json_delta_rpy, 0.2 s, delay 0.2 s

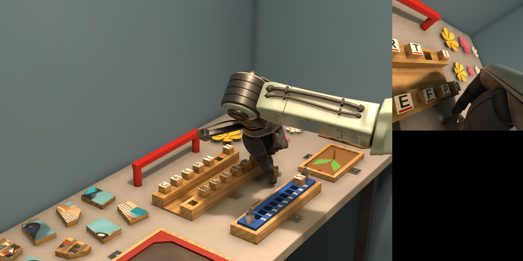R 578 101 31, -19 -28 -94, 72 -69 6, 4, tips 20 40 149, 22 73 150, 8 54 76, -13 52 67. Camera -258 982 670, 71 -57 -41, -63 -77 0

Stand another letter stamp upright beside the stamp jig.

{"arm": {"grip": 0.07, "thumb": {"thumb_x": 0.1, "thumb_y": -2.4, "thumb_z": 0.0}, "index": {"index_x": -0.1, "index_y": 2.6, "index_z": 0.2}}}
